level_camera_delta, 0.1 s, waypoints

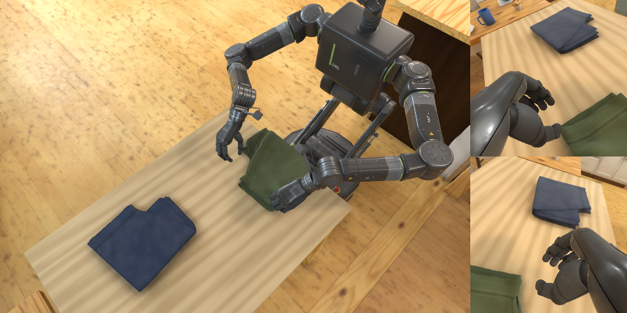R -7 1060 674, 22 93 -30, -81 1 -58, 30, tips 15 25 124, 21 69 126, 4 70 125, -13 70 122, -27 72 109. L 146 1060 512, -21 93 31, 81 -2 59, 30, tips 15 -24 125, 21 -69 125, 4 -70 125, -13 -70 122, -27 -71 109. Base. Camera 1965, 0 85 53, 100 1 0

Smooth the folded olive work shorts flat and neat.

R501473537497499504501t500500500i500501500m500500500r500500500l500499500 L525473512497500504501t500501500i500499500m500500500r500500500l500500500 B500500500
